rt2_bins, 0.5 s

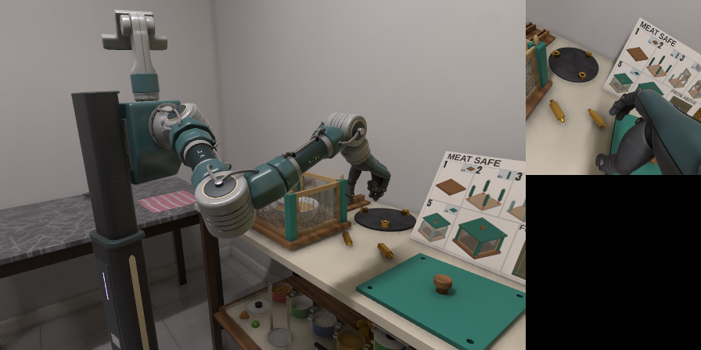R 315 -539 198, 6 18 -98, 91 -41 -2, 62, tips 14 8 124, 23 86 125, 6 85 125, -10 40 66, -22 39 59. Base. Camera -478 -891 476, 73 64 -24, 65 -76 -5

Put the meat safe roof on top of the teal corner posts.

0 117 49 90 112 136 67 90 128 128 128 128 128 128 128 128 128 128 128 128 128 128 128 128 128 128
